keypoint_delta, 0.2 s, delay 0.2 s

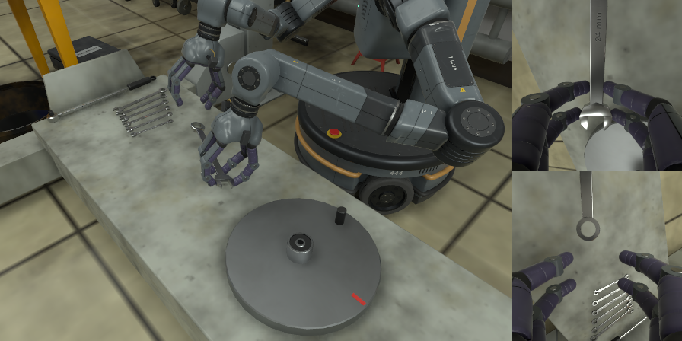R -181 565 935, -31 93 -18, -87 -36 -34, 64, tips 22 -42 176, 22 41 176, -22 41 176, -22 -42 176. L -83 616 675, -31 94 -10, 88 33 34, 15, tips 22 16 175, 22 -18 175, -22 -31 175, -22 30 175. Camera 726, 0 67 75, 100 0 0

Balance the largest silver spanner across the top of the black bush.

R487478552504502502496499498t500500500i500501500m500500500r500500500 L547495419509501508533514520t500478490i500531485m500532488r500469488
